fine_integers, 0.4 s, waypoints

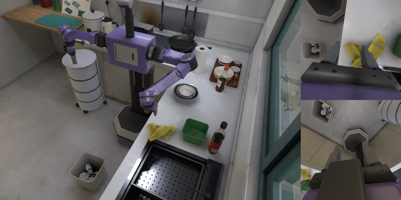R 331 -310 1076, 0 0 -100, -71 -71 0, 60. L 428 344 930, -33 0 -94, -1 100 0, 56. Base. Camera 1228 692 1899, -65 -29 -70, -42 91 2
33063,-30982,107639,-29035,11992,-35,5958,42833,34428,93031,82,-28004,40,5611,0,0,0

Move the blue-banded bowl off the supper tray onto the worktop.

33050,-30972,107649,-29035,11992,-38,5958,42833,34456,93030,83,-28003,43,5611,0,0,531
